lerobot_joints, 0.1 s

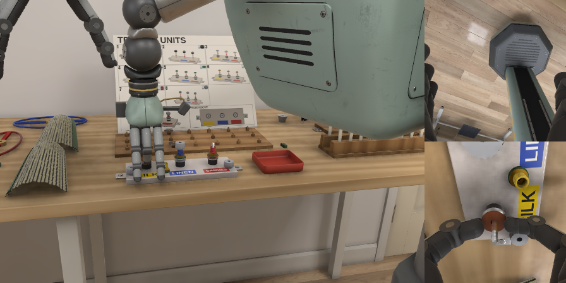R joints 94 0 -115 79 -66 9 12, 526 36 33, 0 0 -100, -92 39 0, 19, tips 0 -20 128, 23 92 138, 0 16 130, -23 92 137. L joints 147 53 -123 139 -75 32 -99, 360 245 282, 0 0 -100, 0 -100 0, 126, tips 0 76 145, 23 -74 147, 0 -74 147, -23 -74 147. Torso joints 707. Base. Camera -178 380 356, 76 -56 -34, -59 -81 2
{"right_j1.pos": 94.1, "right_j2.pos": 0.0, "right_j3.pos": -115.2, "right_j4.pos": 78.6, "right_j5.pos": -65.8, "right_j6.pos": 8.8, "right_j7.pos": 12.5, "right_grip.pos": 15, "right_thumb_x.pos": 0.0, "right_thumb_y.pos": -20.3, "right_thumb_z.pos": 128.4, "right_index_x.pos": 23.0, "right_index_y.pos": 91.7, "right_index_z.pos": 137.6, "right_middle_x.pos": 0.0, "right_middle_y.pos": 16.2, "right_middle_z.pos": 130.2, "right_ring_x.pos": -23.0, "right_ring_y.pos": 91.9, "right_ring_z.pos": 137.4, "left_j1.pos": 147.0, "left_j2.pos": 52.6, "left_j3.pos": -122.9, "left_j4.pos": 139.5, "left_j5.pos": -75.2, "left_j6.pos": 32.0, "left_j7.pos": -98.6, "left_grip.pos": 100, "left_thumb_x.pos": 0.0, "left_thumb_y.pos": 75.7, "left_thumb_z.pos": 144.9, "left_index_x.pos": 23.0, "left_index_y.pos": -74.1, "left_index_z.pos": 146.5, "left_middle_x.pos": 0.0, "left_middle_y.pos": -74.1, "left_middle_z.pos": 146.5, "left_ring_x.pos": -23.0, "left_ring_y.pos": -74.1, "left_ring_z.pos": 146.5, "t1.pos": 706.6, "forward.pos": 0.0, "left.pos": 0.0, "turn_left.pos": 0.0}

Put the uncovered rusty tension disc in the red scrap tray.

{"right_j1.pos": 95.5, "right_j2.pos": 0.5, "right_j3.pos": -114.2, "right_j4.pos": 79.7, "right_j5.pos": -66.9, "right_j6.pos": 9.5, "right_j7.pos": 12.9, "right_grip.pos": 3, "right_thumb_x.pos": 0.0, "right_thumb_y.pos": -18.6, "right_thumb_z.pos": 127.6, "right_index_x.pos": 23.0, "right_index_y.pos": 84.7, "right_index_z.pos": 141.6, "right_middle_x.pos": 0.0, "right_middle_y.pos": 11.7, "right_middle_z.pos": 128.7, "right_ring_x.pos": -23.0, "right_ring_y.pos": 84.9, "right_ring_z.pos": 141.4, "left_j1.pos": 147.0, "left_j2.pos": 52.6, "left_j3.pos": -122.9, "left_j4.pos": 139.5, "left_j5.pos": -75.2, "left_j6.pos": 32.0, "left_j7.pos": -98.6, "left_grip.pos": 100, "left_thumb_x.pos": 0.0, "left_thumb_y.pos": 75.8, "left_thumb_z.pos": 144.8, "left_index_x.pos": 23.0, "left_index_y.pos": -74.1, "left_index_z.pos": 146.5, "left_middle_x.pos": 0.0, "left_middle_y.pos": -74.1, "left_middle_z.pos": 146.5, "left_ring_x.pos": -23.0, "left_ring_y.pos": -74.1, "left_ring_z.pos": 146.5, "t1.pos": 706.7, "forward.pos": 0.0, "left.pos": 0.0, "turn_left.pos": 0.0}
